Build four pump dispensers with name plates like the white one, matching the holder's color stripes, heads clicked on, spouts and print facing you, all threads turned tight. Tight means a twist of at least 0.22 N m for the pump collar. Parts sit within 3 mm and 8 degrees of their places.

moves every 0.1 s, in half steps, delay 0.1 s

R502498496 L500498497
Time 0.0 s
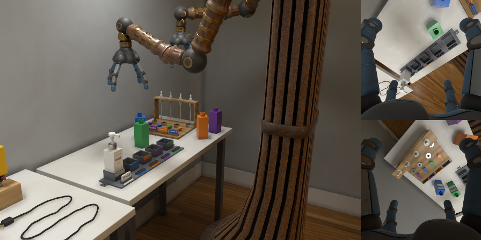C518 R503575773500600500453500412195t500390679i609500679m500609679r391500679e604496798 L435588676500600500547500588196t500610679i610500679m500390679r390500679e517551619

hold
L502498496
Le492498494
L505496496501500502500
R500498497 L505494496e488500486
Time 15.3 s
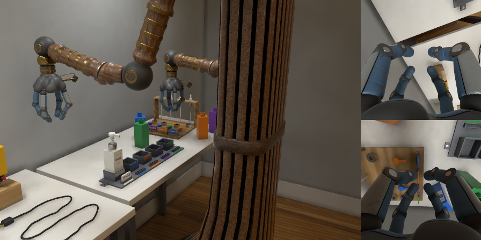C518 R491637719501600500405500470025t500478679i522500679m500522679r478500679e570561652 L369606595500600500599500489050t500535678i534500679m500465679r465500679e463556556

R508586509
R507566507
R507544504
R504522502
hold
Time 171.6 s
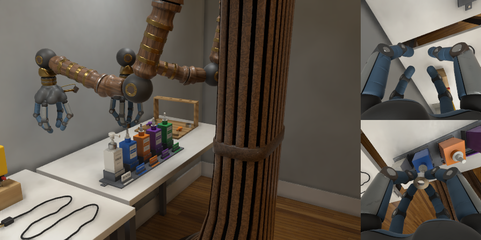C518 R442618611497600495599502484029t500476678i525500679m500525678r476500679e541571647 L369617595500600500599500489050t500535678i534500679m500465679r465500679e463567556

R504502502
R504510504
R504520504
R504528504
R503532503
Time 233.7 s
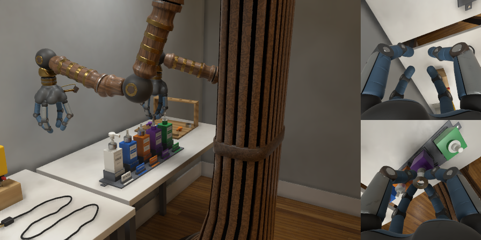C518 R469624654493600498587505452030t500475679i525500678m500524679r475500679e577572655 L369617595500600501599500489050t500535678i534500679m500465679r465500679e463567556

R503530500
R503524500
R501518501
R503512500
R503508500
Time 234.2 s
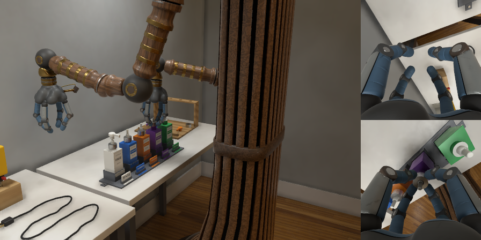C518 R469632654493600498587505452030t500475679i525500678m500524679r475500679e578572655 L369617595500600501599500489050t500535678i534500679m500465679r465500679e463567556

R503506500501504501500
R503504500501524501500
R503502500500546500500
R503502500500568500500
R501502499500586500500
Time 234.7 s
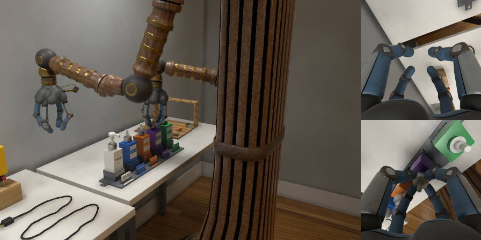C518 R469633654493600501573506432029t500475678i525500678m500524679r475500678e578572654 L369617595500600501599500489050t500535678i534500679m500465679r465500679e463567556

R501502499500592500500
R501502501500592500500
R501502501500592500500
R501502499500594500500
R501502499500596500500
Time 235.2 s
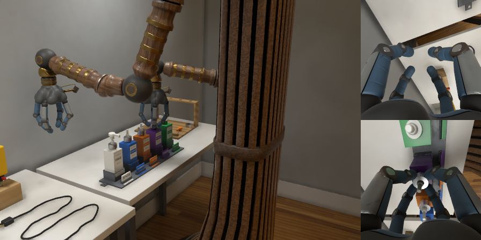C518 R469633654495600506495506400030t500475678i525500678m500524679r476500678e575572651 L369617595500600501599500489050t500535678i534500679m500465679r465500679e463567556

R501502501500596500500
R501502501500596500500
R501502501500596500500
R501502501500596500500
R503502503500596500500
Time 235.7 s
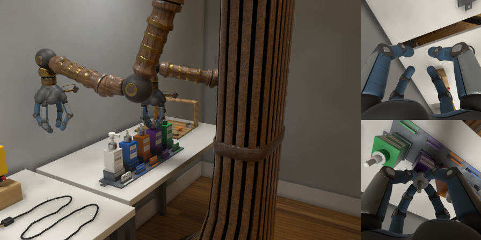C518 R468633654502600508418506444029t500475678i525499678m500524679r476500678e570573650 L369617595500600501599500489050t500535678i534500679m500465679r465500679e463567556

R503502503499596501500
R503502503499596501500
R503502503500596500500
R503502503499598499500
R504502502500598500500
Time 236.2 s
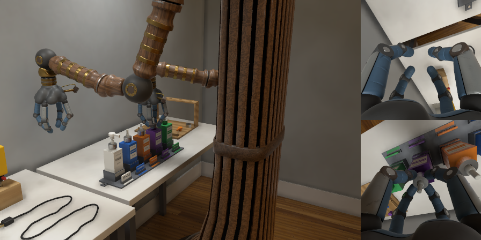C518 R468633654507600503405506532029t500475679i525499678m500524679r476500678e567573649 L369617595500600501599500489050t500535678i534500679m500465679r465500679e463567556

R504502502500598500500
R504502502499600501500
R504502502500602500500
R504502502500600500500
R504502502500600500500m499486493r514498493
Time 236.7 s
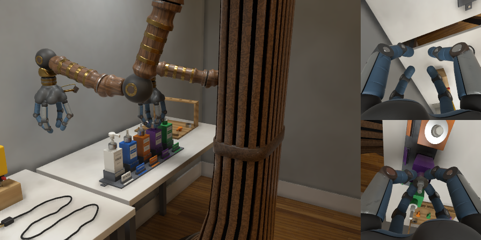C518 R468633654507600496471506596029t500475679i525499678m500524678r476500678e568573647 L369617595500600501599500489050t500535678i534500679m500465679r465500679e463567556

R504502502500600500500
R504502502500600500500
R504502499500602500500
R504502499501602501500
R506502500501600501500
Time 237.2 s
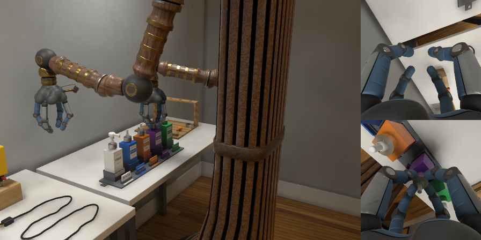C518 R469633654501600492562506578029t500475678i525499678m500524679r475500678e571572642 L369617595500600501599500489050t500535678i534500679m500465679r465500679e463567556

R504502499500586500500
R503502500500568500500
R503502500500542500500
hold
hold
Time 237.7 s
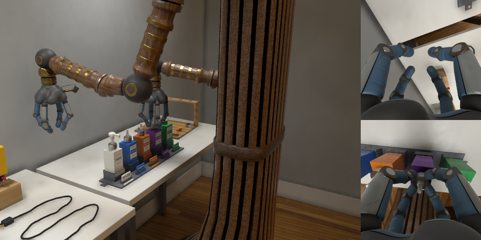C518 R469633654496600494596506528029t500475678i525499678m500524679r476500678e574571638 L369617595500600501599500489050t500535678i534500679m500465679r465500679e463567556

R503502500500502500500t500509496i487501494m499487494r513498494
R503502500500500500500t500504498i494500497m499494497r506499497
R503502500503482500500t500499500i501500500m500501500r499500500
R501502499504458499500t500499500
R501502499506430497500t500498500i502500500m501501500r499500500
